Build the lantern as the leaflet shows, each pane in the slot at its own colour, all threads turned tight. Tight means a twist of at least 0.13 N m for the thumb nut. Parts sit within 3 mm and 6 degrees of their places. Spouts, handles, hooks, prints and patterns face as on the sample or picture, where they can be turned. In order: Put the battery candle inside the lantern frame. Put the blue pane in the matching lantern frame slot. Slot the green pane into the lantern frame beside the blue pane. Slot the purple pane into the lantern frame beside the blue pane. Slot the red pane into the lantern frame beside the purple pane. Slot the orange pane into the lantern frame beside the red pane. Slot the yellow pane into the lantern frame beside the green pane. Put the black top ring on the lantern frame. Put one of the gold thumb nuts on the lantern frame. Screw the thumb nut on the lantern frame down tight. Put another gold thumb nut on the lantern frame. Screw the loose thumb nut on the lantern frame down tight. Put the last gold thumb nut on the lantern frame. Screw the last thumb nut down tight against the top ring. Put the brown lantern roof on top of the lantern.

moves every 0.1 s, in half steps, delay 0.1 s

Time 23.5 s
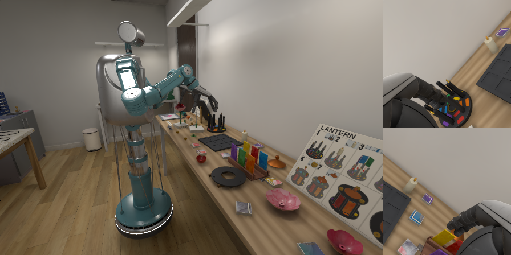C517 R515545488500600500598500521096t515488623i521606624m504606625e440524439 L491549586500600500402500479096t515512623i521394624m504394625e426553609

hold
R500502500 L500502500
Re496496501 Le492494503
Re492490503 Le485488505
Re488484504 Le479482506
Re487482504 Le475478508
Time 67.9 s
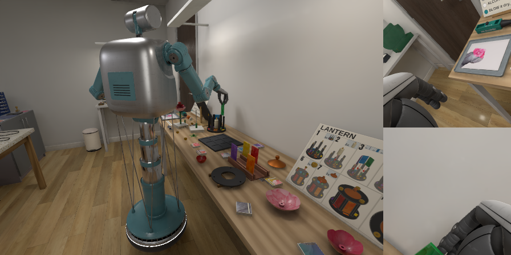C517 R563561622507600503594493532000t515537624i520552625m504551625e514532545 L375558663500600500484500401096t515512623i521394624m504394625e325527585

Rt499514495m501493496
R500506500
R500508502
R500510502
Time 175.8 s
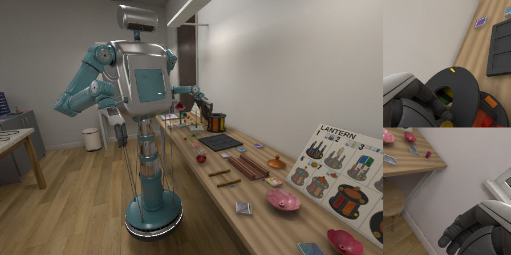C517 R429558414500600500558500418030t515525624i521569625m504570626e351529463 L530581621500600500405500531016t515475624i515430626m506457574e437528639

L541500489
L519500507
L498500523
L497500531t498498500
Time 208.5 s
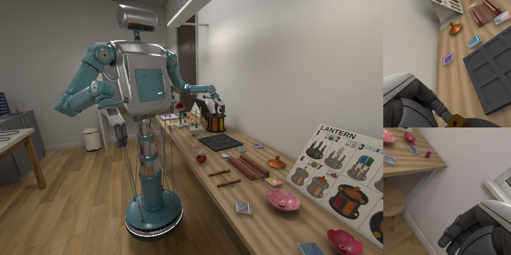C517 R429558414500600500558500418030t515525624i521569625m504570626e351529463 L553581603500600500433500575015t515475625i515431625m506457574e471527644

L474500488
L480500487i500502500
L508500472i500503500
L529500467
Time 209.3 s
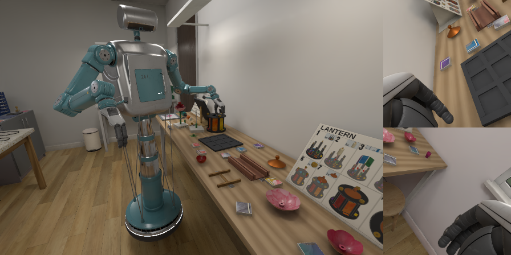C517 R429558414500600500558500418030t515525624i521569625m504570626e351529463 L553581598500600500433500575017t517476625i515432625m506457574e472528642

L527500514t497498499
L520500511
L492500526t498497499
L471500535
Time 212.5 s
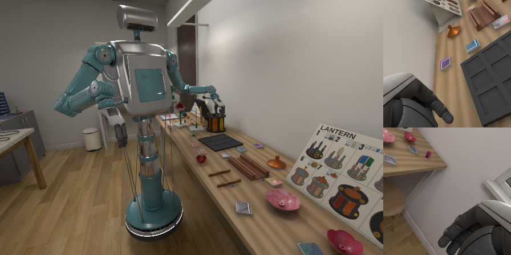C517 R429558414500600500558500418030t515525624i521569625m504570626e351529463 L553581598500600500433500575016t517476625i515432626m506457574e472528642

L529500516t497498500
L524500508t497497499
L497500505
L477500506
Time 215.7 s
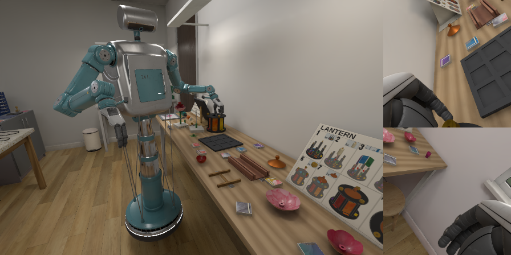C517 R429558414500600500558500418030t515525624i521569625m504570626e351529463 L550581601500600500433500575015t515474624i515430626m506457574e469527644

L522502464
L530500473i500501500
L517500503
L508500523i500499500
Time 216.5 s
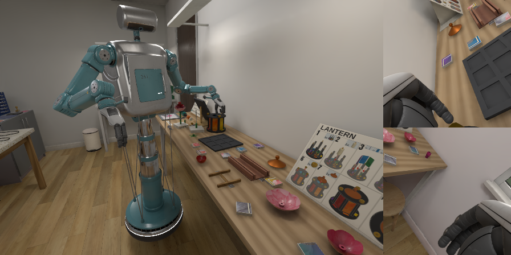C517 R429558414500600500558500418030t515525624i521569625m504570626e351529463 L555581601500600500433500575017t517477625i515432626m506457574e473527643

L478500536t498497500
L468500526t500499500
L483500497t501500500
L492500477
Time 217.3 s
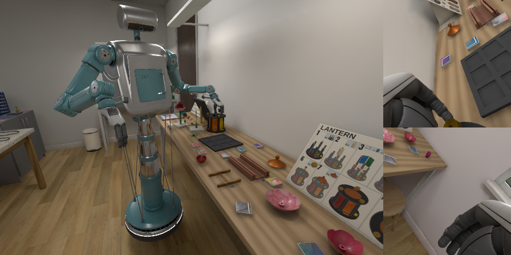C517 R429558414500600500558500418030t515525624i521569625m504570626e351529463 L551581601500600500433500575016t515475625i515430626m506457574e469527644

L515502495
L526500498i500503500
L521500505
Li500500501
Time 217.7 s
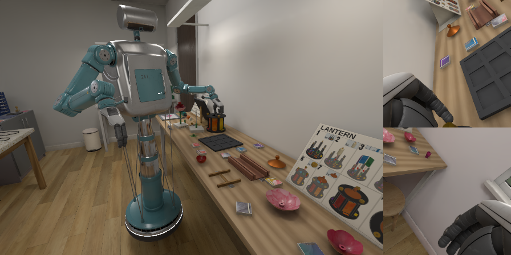C517 R429558414500600500558500418030t515525624i521569625m504570626e351529463 L551581600500600500433500575015t515475625i515433625m506457574e470527643

L503498504i500499500
L502498500
Li500499500
hold
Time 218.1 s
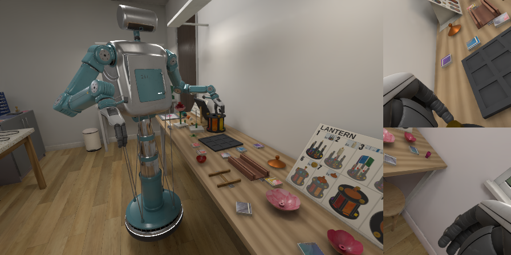C517 R429558414500600500558500418030t515525624i521569625m504570626e351529463 L553581601500600500433500575015t515475625i515433625m506457574e471527643

hold
L500500500500506500500
L498500500500512500500
L498500500500518500500
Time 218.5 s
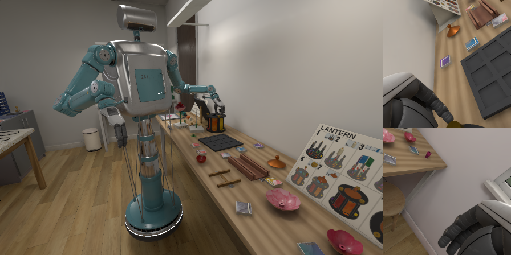C517 R429558414500600500558500418030t515525624i521569625m504570626e351529463 L553581601500600500435500576016t515475625i516432626m506457574e472527644

L498500500500518500500
L498500500500516500500
L498500498500510500500
hold
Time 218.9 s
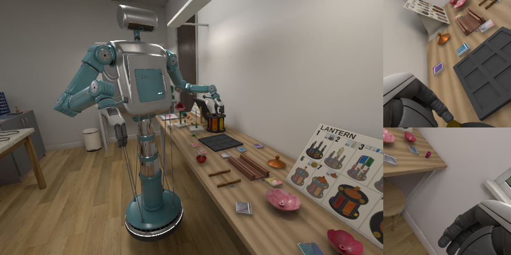C517 R429558414500600500558500418030t515525624i521569625m504570626e351529463 L552581601500600500445500583016t515475625i516432626m506457574e474525645

hold
Lt501498500i500502500
Lt501494500i500505500
Li500505500
Lt500494500i500506500
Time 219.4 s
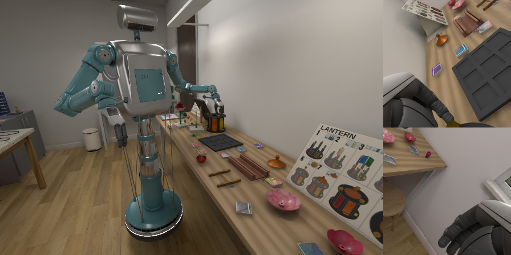C517 R429558414500600500558500418030t515525624i521569625m504570626e351529463 L552581601500600500446500584011t515472625i516434626m506457574e474525645

Lt500498499i500502499
Lt500488496i501511496m500500499
Lt502479493i503520493m500500497
Lt502474491i504524491
Lt502475491m500500497
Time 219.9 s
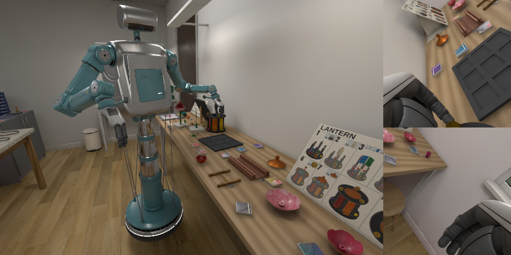C517 R429558414500600500558500418030t515525624i521569625m504570626e351529463 L552581601500600500446500584008t515469624i515437625m506457572e474525645

Lm500500497
Lm500500497
Lm500500497
hold
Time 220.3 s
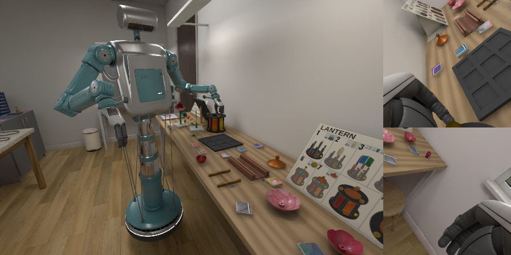C517 R429558414500600500558500418030t515525624i521569625m504570626e351529463 L552581601500600500445500584007t515469624i515437625m506457568e474525645

Lm500500497
L500498500500508500500
L500498500500526500500m500500497
L502500500500540500500
L502500500500548500500
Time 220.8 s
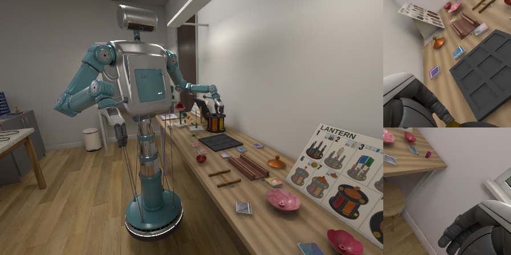C517 R429558414500600500558500418030t515525624i521569625m504570626e351529463 L552581601500600500449500586007t515469624i515437625m507457565e476524645

L500498500500550500500m500499499
L500498500500550500500
L500500500500550500500
L500500500500550500500
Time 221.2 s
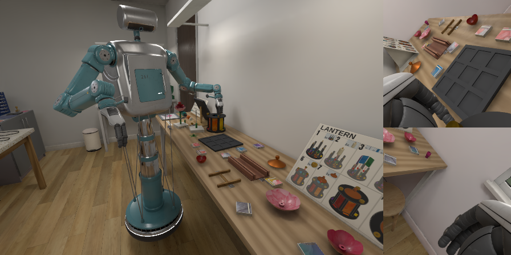C517 R429558414500600500558500418030t515525624i521569625m504570626e351529463 L552581601500600500485500599008t516469624i515437625m507456563e485521645

L500498500500548502500
L500498500500548502500
L500500500500550500500
L500500500500550500500
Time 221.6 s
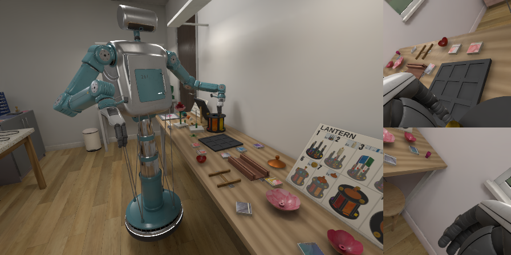C517 R429558414500600500558500418030t515525624i521569625m504570626e351529463 L552581601500600500521500598008t517469624i515437625m507456563e495518641

L500498500500550500500
L500498500502550500500t498476491m500499499
L498500500502546500500
L500500500500494500500
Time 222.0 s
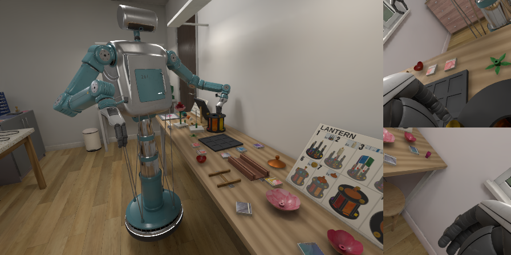C517 R429558414500600500558500418030t515525624i521569625m504570626e351529463 L552581601500600499550500587008t519469624i515437625m507456563e503516635

hold
hold
Lt497476491i504524490
hold
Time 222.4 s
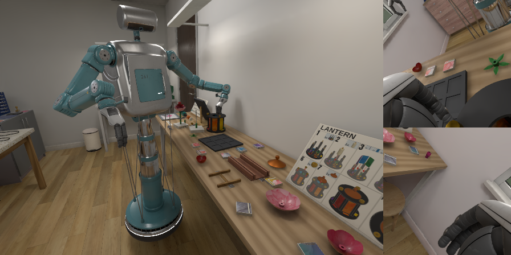C517 R429558414500600500558500418030t515525624i521569625m504570626e351529463 L552581601500600500551500586008t517469624i515437625m507455562e503516636

L500498500500504500500
L500500500500524500500
L500500500500544500500
L500498500500536500500
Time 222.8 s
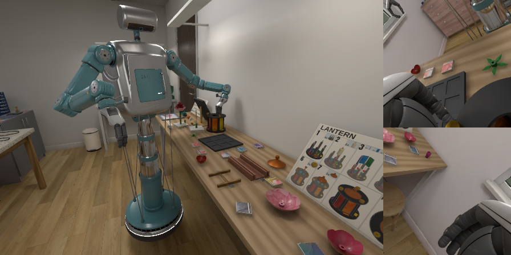C517 R429558414500600500558500418030t515525624i521569625m504570626e351529463 L552581601500600500557500582008t517469624i515437625m507455562e504516635

L500498500500516500500
hold
Lt494476491i505525490
hold
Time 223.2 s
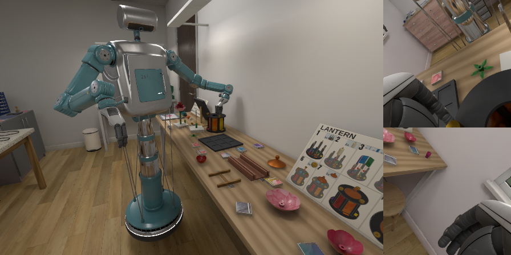C517 R429558414500600500558500418030t515525624i521569625m504570626e351529463 L552581601500600499569500572008t519469624i515437625m507455562e507515632

hold
Lt503479492i495515493
Lt506487494i497504498
Lt506489495i498505498
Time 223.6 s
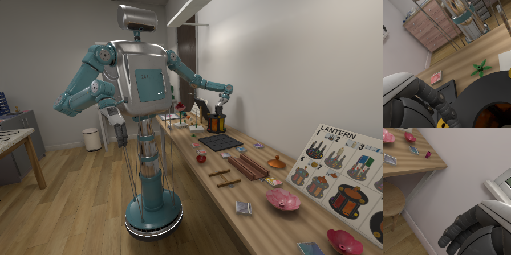C517 R429558414500600500558500418030t515525624i521569625m504570626e351529463 L553581601500600500569500572000t511455620i521455619m507455562e507515632

Lt505511504i496484506m500501503
Li497489506m500502512
Lt506510504i498491505
L499502496i498494504
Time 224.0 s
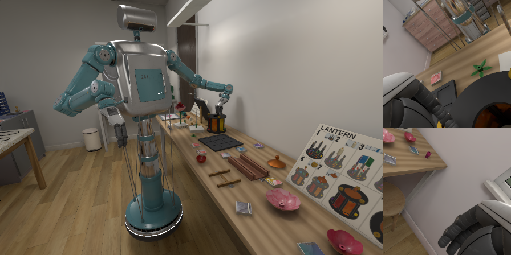C517 R429558414500600500558500418030t515525624i521569625m504570626e351529463 L552581601500600500569500572000t509459621i518453621m507455564e507515632

Li499497503
Li500499502
Lt501494499i500499500
Lt502484496i502509496m500500497
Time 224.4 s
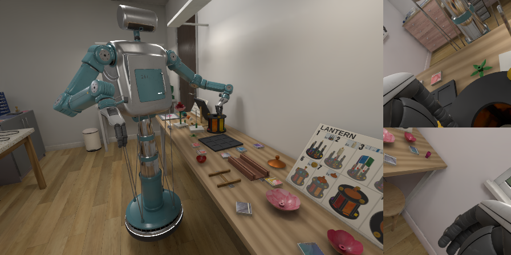C517 R429558414500600500558500418030t515525624i521569625m504570626e351529463 L552581601500600500569500572000t515466624i517451625m507457574e507515632

L500502498500504500500t502477492i503517491
L500502500500522500500t502481492i503516492m500500497
L500500500500528500500t501490496i501508496m500500497
L500498500500518500500t501499499i500499500m500500497
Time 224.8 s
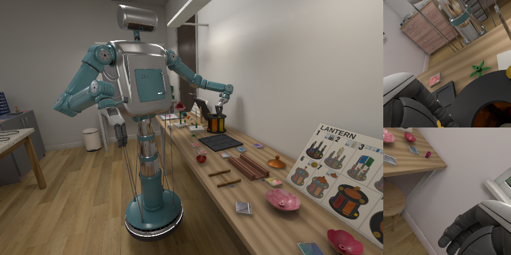C517 R429558414500600500558500418030t515525624i521569625m504570626e351529463 L552581601500600499574500567000t514460623i518452624m507457571e508515630

L500500500t501501500i500498501m500500497
Lm500500497
Lt500504501i499495502m500500504
L500500500t500506501i498488501m500500506
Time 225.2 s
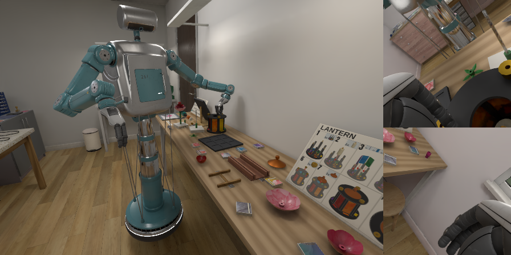C517 R429558414500600500558500418030t515525624i521569625m504570626e351529463 L552581601500600499579500561000t514462623i517450625m507456567e509515629

Lt501511500i498481500m500500506
Lt501514500i498474499
Li498473498
Li498477499
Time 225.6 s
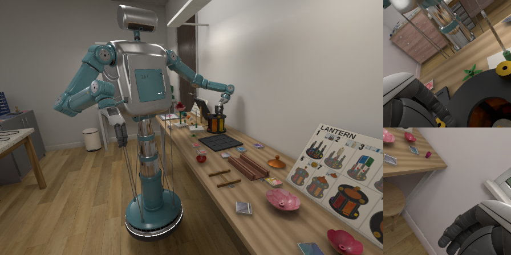C517 R429558414500600500558500418030t515525624i521569625m504570626e351529463 L552581602500600500579500561010t515473624i516438624m507457574e509515629

hold
Li500503502
Li501510502
Li501511502
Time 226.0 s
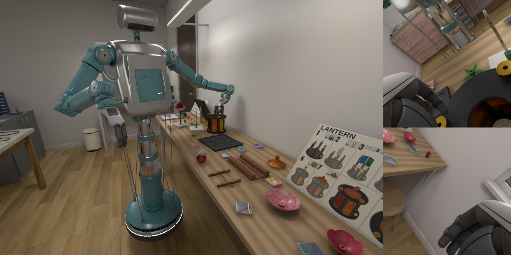C517 R429558414500600500558500418030t515525624i521569625m504570626e351529463 L552581601500600499579500561027t515479624i515417624m507457574e509515629

hold
Li500504500
hold
L502490500i500503500
L502476500
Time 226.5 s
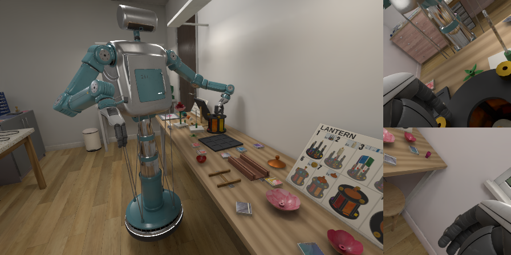C517 R429558414500600500558500418030t515525624i521569625m504570626e351529463 L552581601500600499579500561023t515479624i515426626m507457574e509515629

L498474490i499503500
L494482477i499502499
L493492471i500499500
L493496473
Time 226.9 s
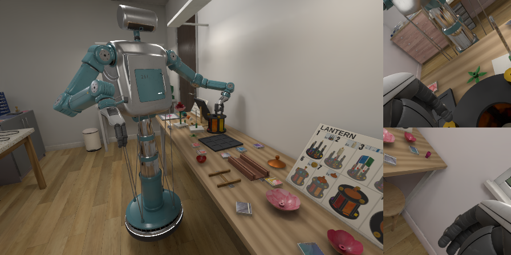C517 R429558414500600500558500418030t515525624i521569625m504570626e351529463 L552577599500600500579500561021t515479624i515429625m507457574e509514631

L495500483
hold
hold
L500500500
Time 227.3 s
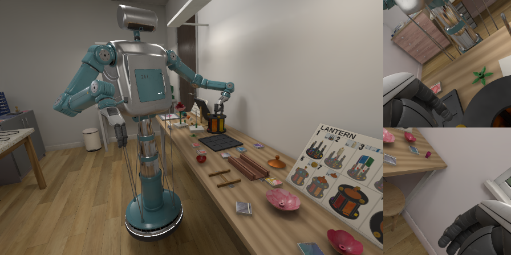C517 R429558414500600500558500418030t515525624i521569625m504570626e351529463 L551576595500600500579500561022t515479624i515428626m507457574e509515630

hold
L500500500502498500500
L500502500502490500500
L500504500500478500500
L500506500500470500500
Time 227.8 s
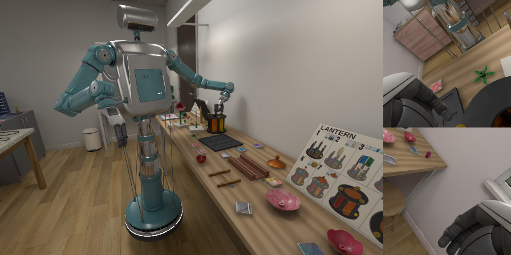C517 R429558414500600500558500418030t515525624i521569625m504570626e351529463 L551577595500600500576500565022t515479624i515428626m507457574e508515630

L500508500500464500500
L500508500500462500500
L500508500498462500500
L500508500498462500500
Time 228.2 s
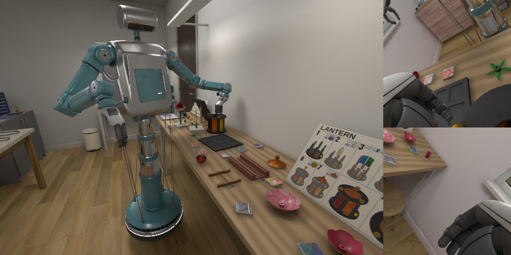C517 R429558414500600500558500418030t515525624i521569625m504570626e351529463 L551578595500600500556500583022t515479624i515428626m507457574e504516634

L500508500500462500500
L500508500500462500500
L500508500500464500500
L500508500500464500500
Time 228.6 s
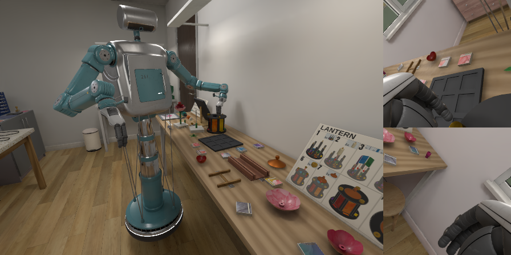C517 R429558414500600500558500418030t515525624i521569625m504570626e351529463 L551580595500600500531500595022t515479624i515428626m507457574e498518638

L500508498500466498500
L500506500500472498500
L500504500500482500500
hold
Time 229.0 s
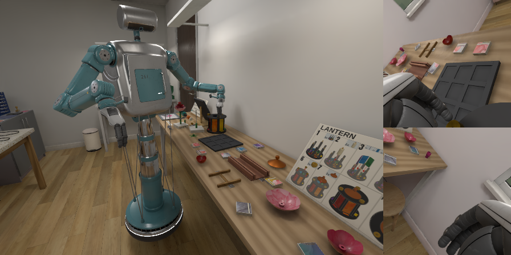C517 R429558414500600500558500418030t515525624i521569625m504570626e351529463 L551581595500600500510500600022t515479624i515428626m507457574e492521641

hold
hold
L500500500500500500500t500497501i500506500
Lt500496501
Lt500496500i500506499
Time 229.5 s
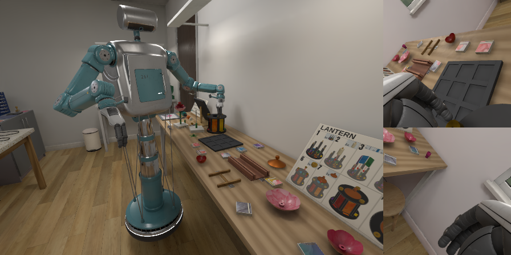C517 R429558414500600500558500418030t515525624i521569625m504570626e351529463 L551581595500600500508500600021t515479624i515429626m507457574e491521641

Lt500494500i500506500
L498500500t500495500i500505500
Lt500495500i500499500
Lt500499499i500503499
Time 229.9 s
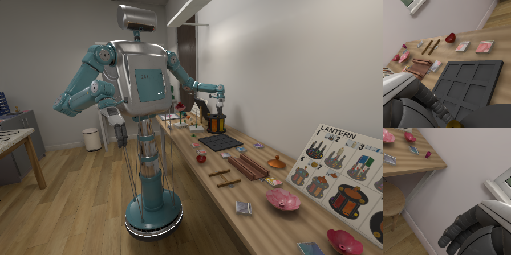C517 R429558414500600500558500418030t515525624i521569625m504570626e351529463 L551581595500600500508500600012t515473625i515435626m507457574e491521641

Lt501490497i502513496m500500499
Lt502481494i504522493m500500497
L500500500t502476492i504526490
Lm500500497
Lt503477492m500500497
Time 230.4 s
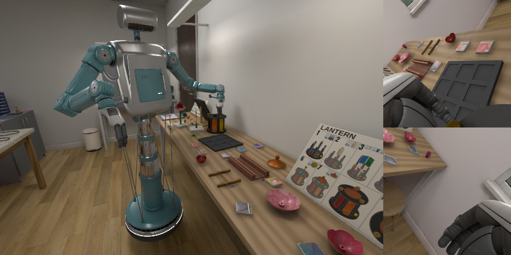C517 R429558414500600500558500418030t515525624i521569625m504570626e351529463 L551581595500600500508500600009t515471624i515437625m507457572e491521641

Lm500500497
Lm500500497
L498500500500502500500
L498500500500518500500m500500497
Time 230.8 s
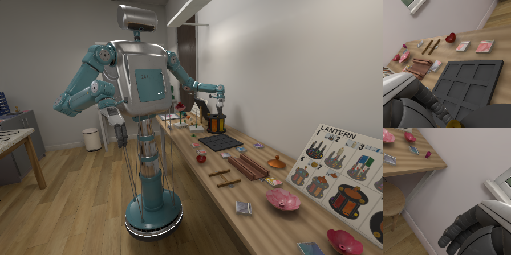C517 R429558414500600500558500418030t515525624i521569625m504570626e351529463 L551581595500600500508500600008t515470624i515437625m507456568e491521641

L498502500500538500500
L498502500500548500500m500500497
L498502502502548500500t501484495i503518494
L500502502502548500500t500488496i502515495m500499498
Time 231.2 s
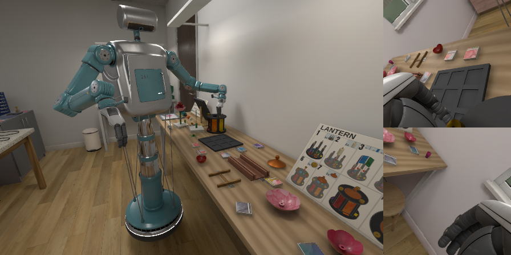C517 R429558414500600500558500418030t515525624i521569625m504570626e351529463 L551582595500600499529500596008t516470624i515438625m507456565e496520638

L500504502500548500500t499490497i502513496
L500504502500548500500t498488496i503515495
L500502500500548500500t496486496i503518494
L502502500502548500500t496483495i503520493
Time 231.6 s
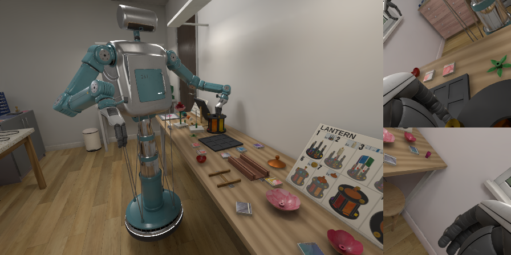C517 R429558414500600500558500418030t515525624i521569625m504570626e351529463 L551582595500600499560500580008t519469624i515437625m507455563e504518633

L502502502502548500500t495481494i504523492
L500502502500548500500t495479493i505525490
L500502502500548500500t493481493
L500502502502536500500t491481493
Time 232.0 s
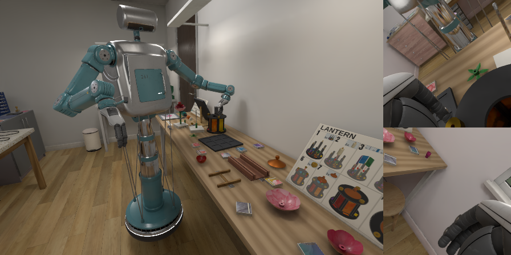C517 R429558414500600500558500418030t515525624i521569625m504570626e351529463 L551582595500600499583500555008t523468624i517436626m507455563e510516626

L503500495498484498500t494480493
Lt502485494i496508496
Li496506497
L499498496i498509496
